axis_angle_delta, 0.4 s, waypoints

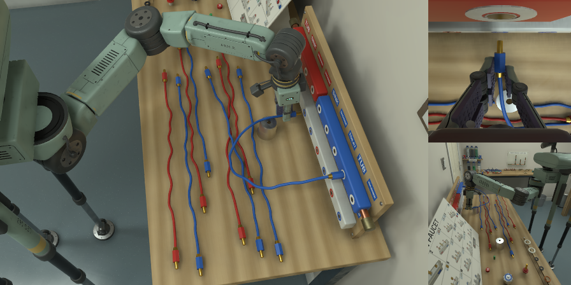R 804 61 63, 16 0 -99, -1 -100 0, 14. Base. Camera 516 -519 935, 8 51 -86, 99 -16 0

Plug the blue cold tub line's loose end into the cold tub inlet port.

position: 0.6 0.0 -0.2; rotation: -0.10 -0.69 0.72 0.7; gripper: 0.0
base: 0.0 0.0 0.0
